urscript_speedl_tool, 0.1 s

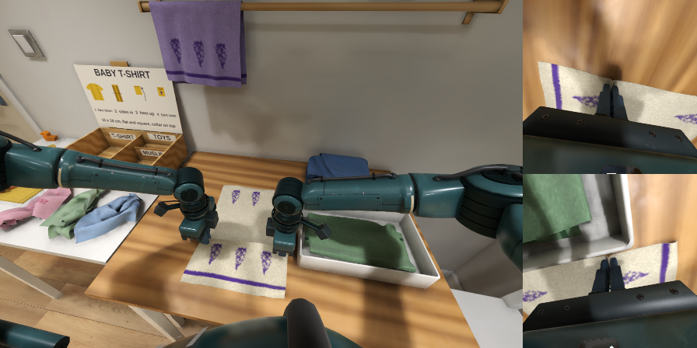R 58 505 284, 0 100 -1, -18 0 -98, 4. L -157 505 319, 0 100 0, 18 0 98, 2. Base. Head 10 40. Camera 1300, 0 64 77, 100 0 0

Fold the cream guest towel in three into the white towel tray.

speedl(in_tool([-0.001, -0.008, -0.093, 0.08, -0.01, 0.00]), a=5) # right
rq_move(255) # right
speedl(in_tool([0.006, 0.017, -0.082, -0.11, -0.06, 0.01]), a=5) # left
rq_move(252) # left
set_base([0.000, 0.000, 0.00])
set_head([0.00, 0.00])
